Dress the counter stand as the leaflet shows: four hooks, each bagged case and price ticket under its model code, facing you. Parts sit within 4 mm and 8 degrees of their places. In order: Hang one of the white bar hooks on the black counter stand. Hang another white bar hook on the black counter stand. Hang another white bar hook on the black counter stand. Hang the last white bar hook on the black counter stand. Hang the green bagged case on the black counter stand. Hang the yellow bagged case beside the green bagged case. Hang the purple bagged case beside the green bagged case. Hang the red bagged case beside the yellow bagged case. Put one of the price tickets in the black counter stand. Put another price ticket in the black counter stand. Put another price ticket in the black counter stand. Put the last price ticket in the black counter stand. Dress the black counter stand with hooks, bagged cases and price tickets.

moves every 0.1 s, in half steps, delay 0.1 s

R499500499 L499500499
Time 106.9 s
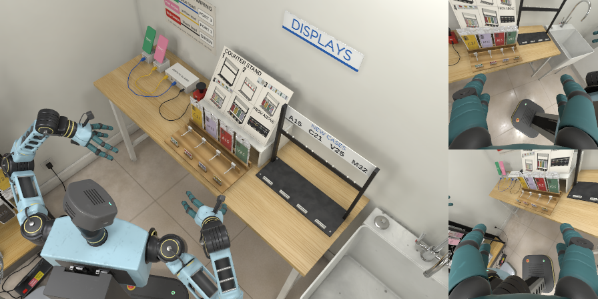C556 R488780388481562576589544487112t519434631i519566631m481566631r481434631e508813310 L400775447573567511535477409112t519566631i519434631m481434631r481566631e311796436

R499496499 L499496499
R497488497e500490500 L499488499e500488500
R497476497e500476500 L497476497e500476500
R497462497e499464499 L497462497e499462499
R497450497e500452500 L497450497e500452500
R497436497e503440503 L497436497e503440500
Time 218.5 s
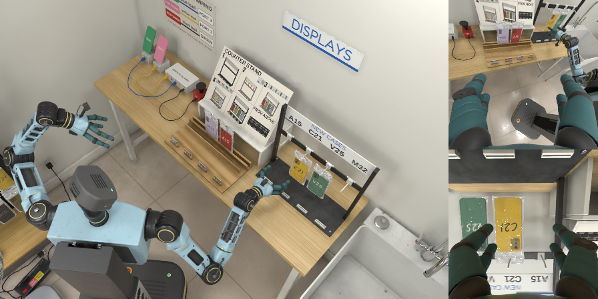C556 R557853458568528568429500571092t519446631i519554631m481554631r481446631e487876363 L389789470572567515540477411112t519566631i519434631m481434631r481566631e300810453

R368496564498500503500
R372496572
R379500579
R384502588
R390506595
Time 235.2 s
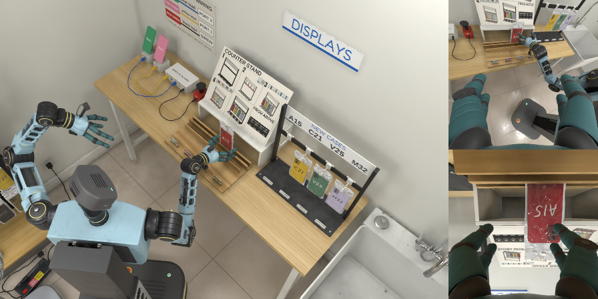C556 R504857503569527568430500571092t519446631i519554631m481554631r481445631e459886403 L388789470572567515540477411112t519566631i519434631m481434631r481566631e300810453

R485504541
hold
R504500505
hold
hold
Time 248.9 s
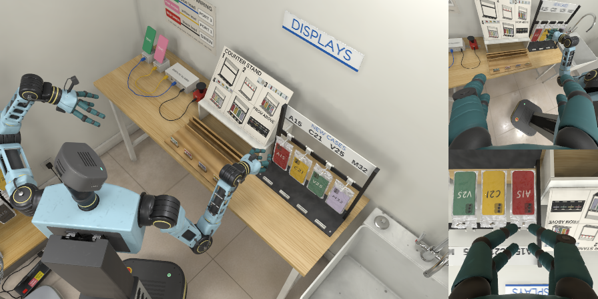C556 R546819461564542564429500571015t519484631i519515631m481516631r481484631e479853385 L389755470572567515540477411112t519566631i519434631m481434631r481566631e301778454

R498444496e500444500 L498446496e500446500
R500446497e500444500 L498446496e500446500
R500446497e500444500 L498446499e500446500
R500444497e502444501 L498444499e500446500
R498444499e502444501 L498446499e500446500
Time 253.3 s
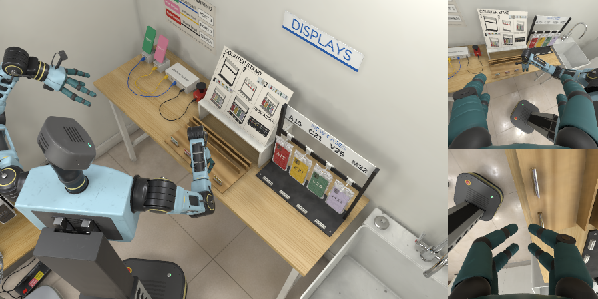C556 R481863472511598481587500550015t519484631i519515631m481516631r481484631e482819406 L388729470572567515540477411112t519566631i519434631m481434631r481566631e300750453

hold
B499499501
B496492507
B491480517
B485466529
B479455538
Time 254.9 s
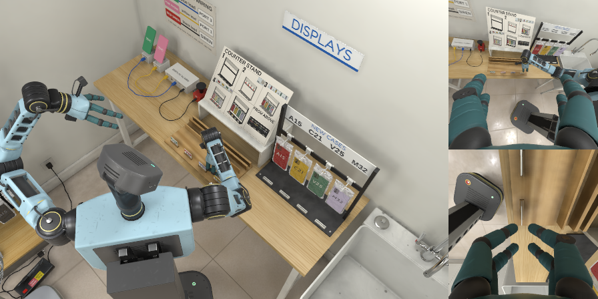C556 R498863472515598485570500571015t519484631i519515631m481516631r481484631e515819409 L410728445565568534562478425112t519566631i519434631m481434631r481566631e328750405

L496500498
hold
hold
hold
hold
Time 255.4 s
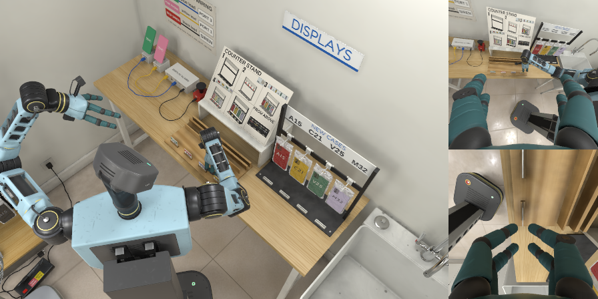C556 R497863472515598485570500571015t519484631i519515631m481516631r481484631e515819409 L409729445566567534562477425112t519566631i519434631m481434631r481566631e328750406

hold
hold
hold
hold
R502514496
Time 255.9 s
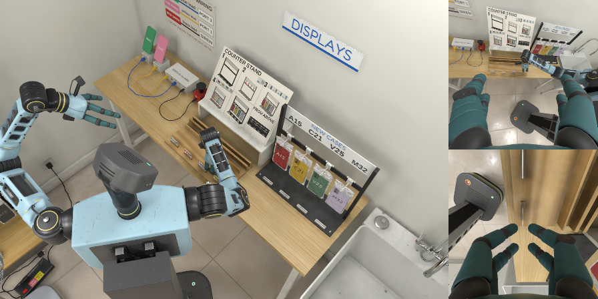C556 R497863472515598485570500571015t519484631i519515631m481516631r481484631e515819409 L408729445566567534562477425112t519566631i519434631m481434631r481566631e328750406

R505532496
R505552496
R506560495500502500500
R503550495
R503534495
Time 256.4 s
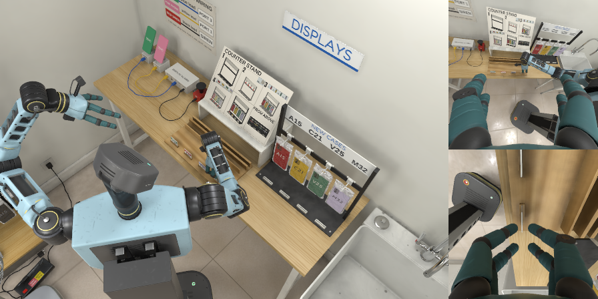C556 R498871472515598484570500571015t519484631i519515631m481516631r481484631e515820408 L408729445566567534562477425112t519566631i519434631m481434631r481566631e328750406

R502518496
hold
hold
hold
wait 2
R500498497
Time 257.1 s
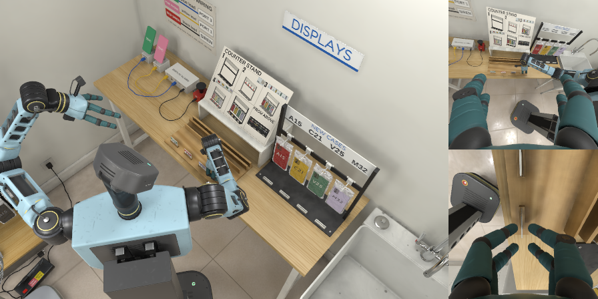C556 R498875471515598485571500571015t519484631i519515631m481516631r481484631e514820407 L409729445566567534562477425112t519566631i519434631m481434631r481566631e328750406

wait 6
R493514501
R490528503
R490542503
R493544501
R496534498
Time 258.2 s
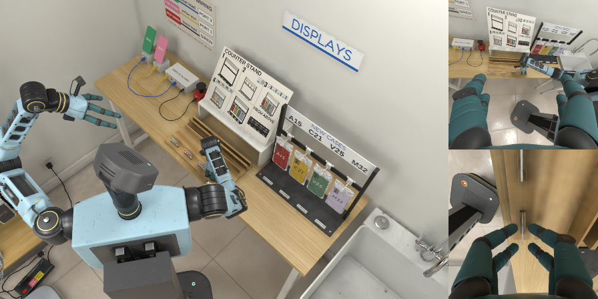C556 R497879472515598484571500571015t519484631i519515631m481516631r481484631e513821408 L408729445566567534562477425112t519566631i519434631m481434631r481566631e328750406

hold
hold
Rt500505500i500496500m500495500r500505500
hold
Rt500505500i500496500m500495500
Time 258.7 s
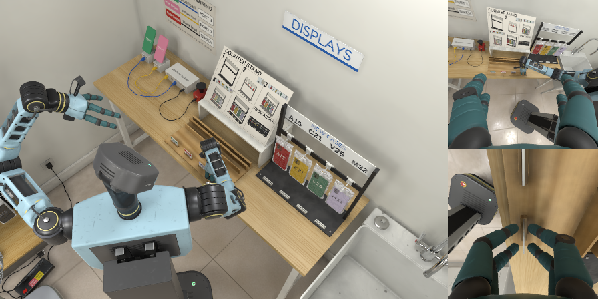C556 R497883472515598485571500571011t519486631i519514631m481514631r481486631e512821408 L409729445566567534562477425112t519566631i519434631m481434631r481566631e328750406

Rt500505500i500496500m500495500r500505500
Rt500505500i500496500m500495500r500505500
Rt500505500i500496500m500495500
R500494497t500504500i500496500m500495500r500505500
R500476497t500501499i500499499m500498499r500502499
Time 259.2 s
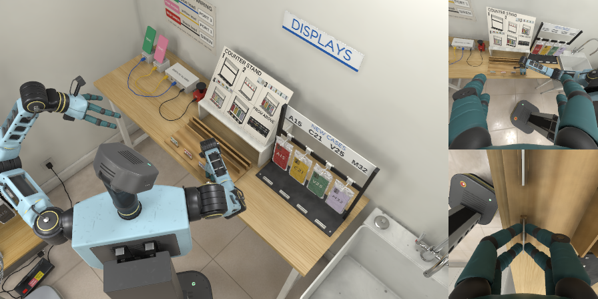C556 R497883472515598485571500571000t519493632i519509631m481508632r481492631e512821408 L408729445566567534562477425112t519566631i519434631m481434631r481566631e328750406

R502452499t500506497i500492496m500490495r500509496
R509422498503502498500t500510494i500485492m500483491r500515492
R521406494507502492500t500512494i500481491m500480489r500519490
R553422487513500485500i500482491
R588450480520500477500r500518490
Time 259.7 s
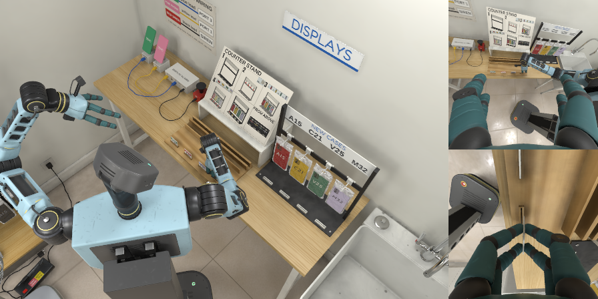C556 R498871472517598487571497570000t519495630i519507630m481506631r481493631e514820407 L408729445566567534562477425112t519566631i519434631m481434631r481566631e328750406

R619480471520500474500
R636494463517500476500
R642500458509500483500e582472436
R641502453503500488500e577466440
R640502452497502492500
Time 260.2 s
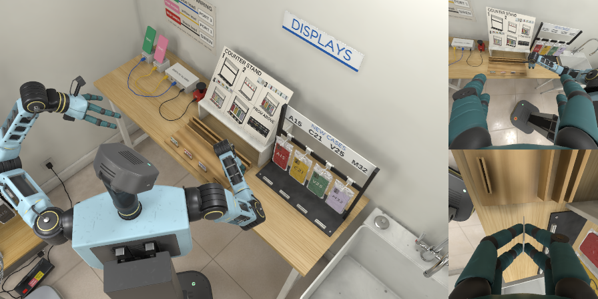C556 R526867465532595498569478569000t519495630i519507630m481506631r481494631e532816392 L409729445566567534562477425112t519566631i519434631m481434631r481566631e328750406

R639502450492502493500
R639502450489502496500
R637504449486502498500
R639508450484502502500
R637512454482502504500
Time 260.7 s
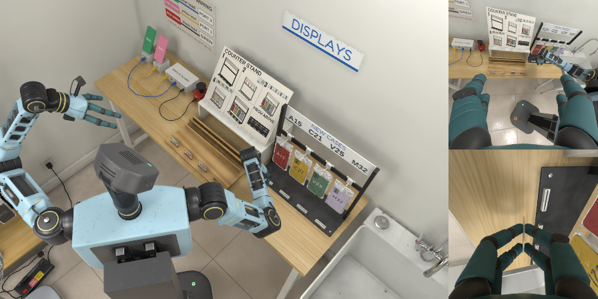C556 R551868456533594492569481569000t519495630i519507630m481506631r481494631e541810385 L409729445566567534562477425112t519566631i519434631m481434631r481566631e328750406

R623526472481500508500
R605540492479500512500
R573542509481500512500
R544536514486500511500
R523524513
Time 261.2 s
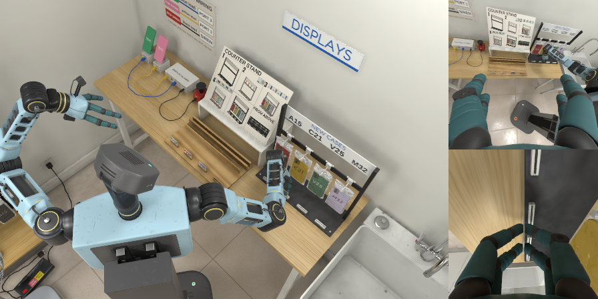C556 R574875452525594478571497571000t519495630i519507630m481506631r481494631e544806391 L409729445566567534562477425112t519566631i519434631m481434631r481566631e328750406

R509514508497500502500
R502506503498500501500
hold
hold
hold
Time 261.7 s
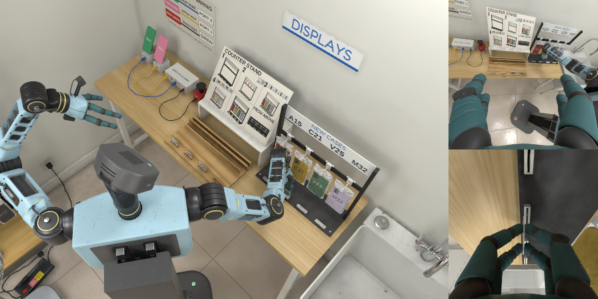C556 R576878453524594476571500571000t519495630i519507630m481506631r481494631e543806395 L409729445566567534562477425112t519566631i519434631m481434631r481566631e328750406

R499498498502500499500
hold
hold
hold
hold
hold
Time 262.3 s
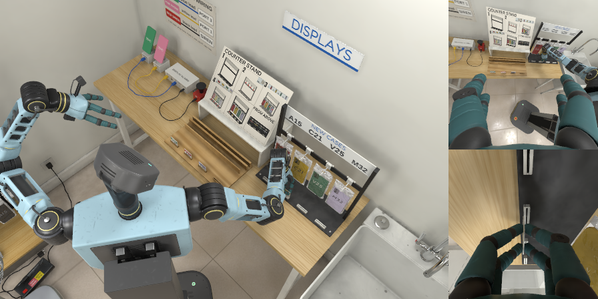C556 R576878453524594477571500571000t519495630i519507630m481506631r481494631e543806395 L409729445566567534562477425112t519566631i519434631m481434631r481566631e328750406

hold
R499502506500496500500
R500506513500494500500
R500510513
R501512507500496500500
R500514503
R499514498
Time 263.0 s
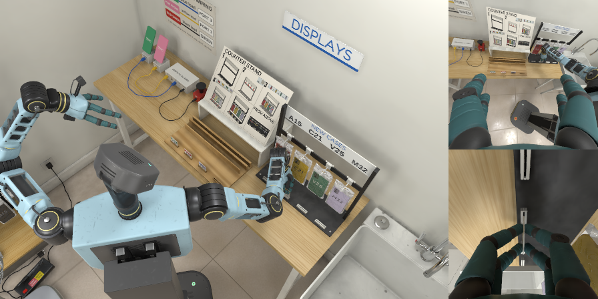C556 R576879456524594477569500572000t519495630i519507630m481506631r481494631e542806397 L409729445566567534562477425112t519566631i519434631m481434631r481566631e328750406

R494510499
R492506503
R494502502504500502500
R497502500506500505500
R501502494510500510500
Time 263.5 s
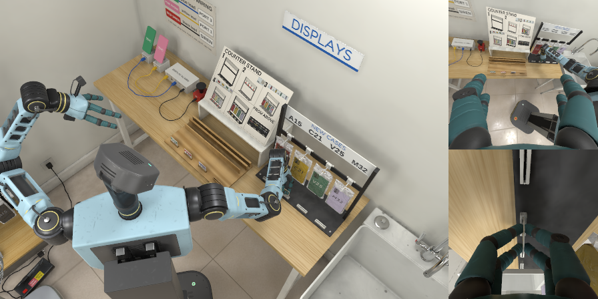C556 R575881456524594477569500573000t519495630i519507630m481506631r481494631e541807398 L409729445566567534562477425112t519566631i519434631m481434631r481566631e328750406

R502502493511500511500
R502502493511500511500
R502502493510500510500
R501502494
R501502494
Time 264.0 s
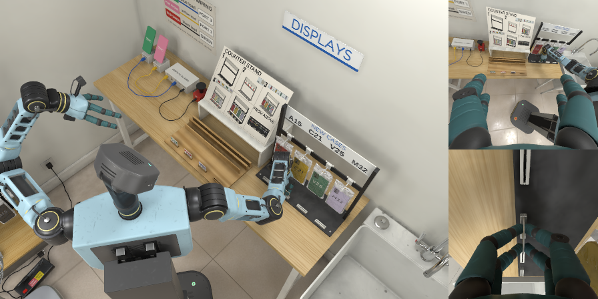C556 R576882456517597485569499573000t519495630i519507630m481506631r481494631e543807394 L409729445566567534562477425112t519566631i519434631m481434631r481566631e328750406

R502502496501500502500
hold
Rt500510496m500481489r500518490
hold
hold
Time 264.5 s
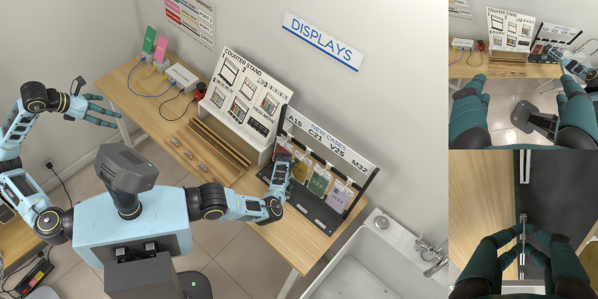C556 R576883455516598486569500573000t519495631i519507630m481506631r481494631e543807394 L409729445566567534562477425112t519566631i519434631m481434631r481566631e328750406

R498502497
R498506497t500508496i500487493m500485492r500514492
Rt500503499i500495498m500495498r500505498
Rt500499500i500501500m500501500r500499500
R499500498t500497500i500503500m500503500r500497500
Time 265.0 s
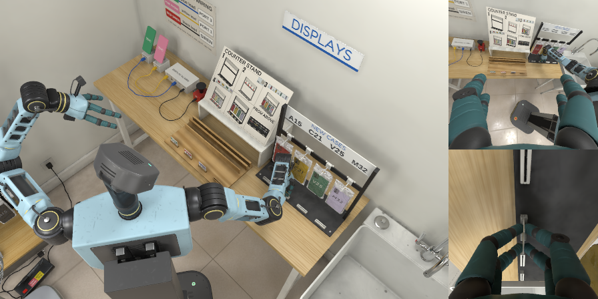C556 R576884455516598485569500573000t519494631i519509631m481507631r481493631e542807394 L409729445566567534562477425112t519566631i519434631m481434631r481566631e328750406

Rt500495500i500505500m500505500r500495500
Rt500490500i500509500m500509500r500492500
Rt500492500i500506500m500507500
Rt500496500i500503500m500504500r500496500
R499494498
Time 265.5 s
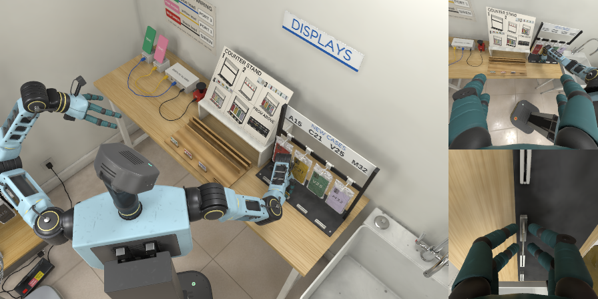C556 R576884455516598485569500573015t519484631i519516631m481515631r481485631e542807395 L409729445566567534562477425112t519566631i519434631m481434631r481566631e328750406

R499476498
R496456495502500499500
R482438481507500492500
R460434465513500487500
R425438462518502481500
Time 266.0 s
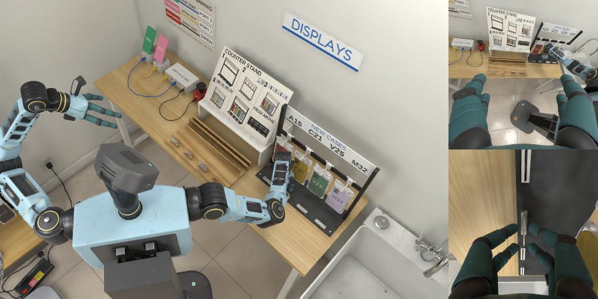C556 R575878454518598487569497573015t519485631i519516631m481515631r481484631e544806391 L409729445566567534562477425112t519566631i519434631m481434631r481566631e328750406

R392448472520502480500e497504418
R370464500515502481500e486516463
R360478525512504486500e477524510
R357486548507504489500
R357488558504504492500
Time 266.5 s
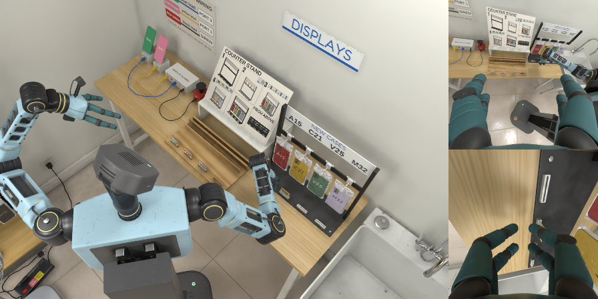C556 R551869455532595498568479570015t519485631i519516631m481515631r481484631e542809380 L409729445566567534562477425112t519566631i519434631m481434631r481566631e328750406

R359490560
R360490558500502497500
R360490558500502500500
R362490560497502502500
R363492561494502505500
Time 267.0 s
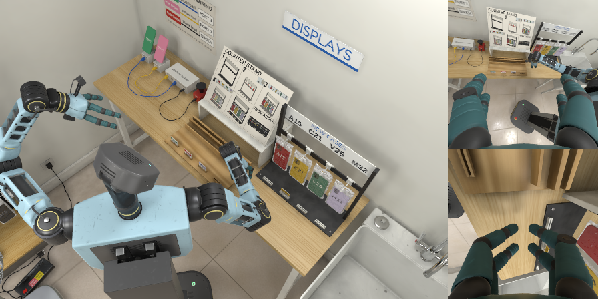C556 R525868466534594497569477569015t519485631i519516631m481515631r481484631e533815393 L409729445566567534562477425112t519566631i519434631m481434631r481566631e328750406

R364494566492502506500
R365496567490500510500
R365496567488500514500
R366496569485500517500
R371500565484500518500
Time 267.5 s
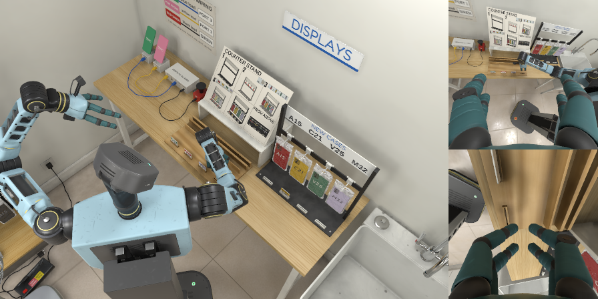C556 R498867480529595490570486570015t519485631i519516631m481515631r481484631e513818412 L409729445566567534562477425112t519566631i519434631m481434631r481566631e328750406

R389520559485500517500
R412540546488498514500
R445544527
R473536511498500507500
R493522501
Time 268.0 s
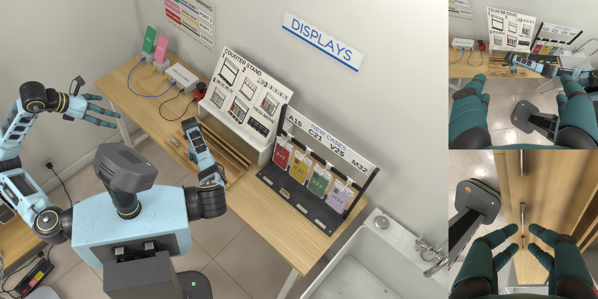C556 R478873491520596480571500571015t519485631i519516631m481515631r481484631e492809429 L408729445566567534562477425112t519566631i519434631m481434631r481566631e328750406

R500510497502500503500
hold
hold
hold
hold
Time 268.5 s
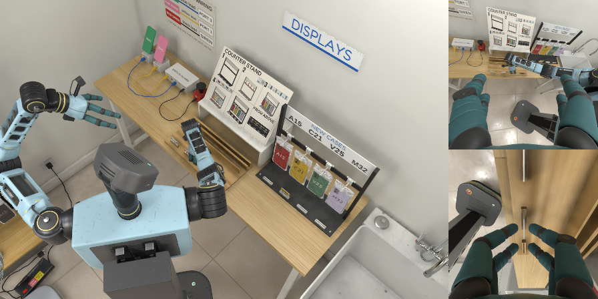C556 R478875491519596481571500571015t519485631i519516631m481515631r481484631e492809429 L408729445566567534562477425112t519566631i519434631m481434631r481566631e328750406

hold
R503498498
hold
R503500498
hold
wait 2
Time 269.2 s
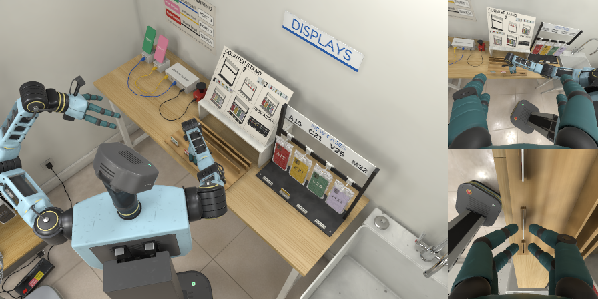C556 R478875491519596481571500571015t519485631i519516631m481515631r481484631e493809429 L408729445566567534562477425112t519566631i519434631m481434631r481566631e328750406

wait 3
R500514497
R500528497
R500542497
R500544497
R500532497
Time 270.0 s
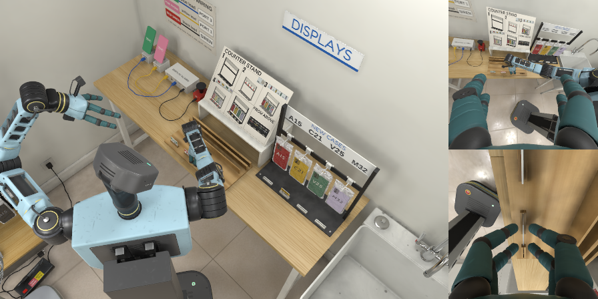C556 R478880491519596481571500570015t519485631i519516631m481515631r481484631e491808430 L408729445566567534562477425112t519566631i519434631m481434631r481566631e328750406

hold
hold
Rt500505500i500496500m500495500r500505500
hold
Rt500505500i500496500m500495500
